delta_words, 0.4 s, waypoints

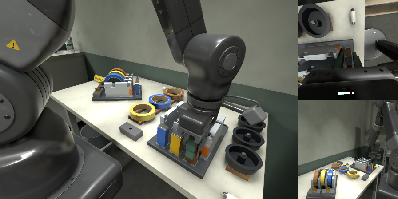R 113 271 251, 0 100 0, -64 0 -76, 27. Base. Camera 331, 0 46 89, 100 -1 0

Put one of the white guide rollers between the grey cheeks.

R left 1 down 1 near 1 tipaway 0 B500500500
